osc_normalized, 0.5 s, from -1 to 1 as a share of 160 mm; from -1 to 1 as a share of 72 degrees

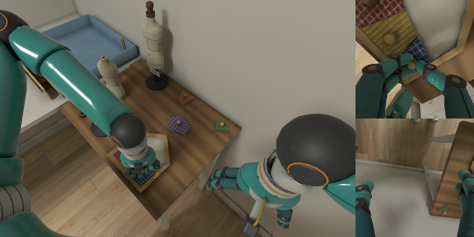R 364 -131 1006, 0 0 -100, 0 100 0, 126, tips 0 -75 146, 12 74 147, -12 74 147. L 341 135 836, 0 -1 -100, 63 -78 1, 2, tips 0 9 145, 12 -11 146, -12 -9 146. Base. Camera 213 -56 1418, 49 29 -82, 53 -85 2

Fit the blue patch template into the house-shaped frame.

[0.000, 0.000, 0.000, 0.000, 0.000, 0.000, -1.00, 0.000, 0.000, 0.000, 0.000, 0.000, 0.000, 0.000, 0.000, 0.000, -0.008, 0.009, -0.035, 0.000, 0.000, 0.000, 1.00, 0.000, 0.000, 0.000, 0.000, 0.000, 0.000, 0.000, 0.000, 0.000, 0.000, 0.000, 0.000]
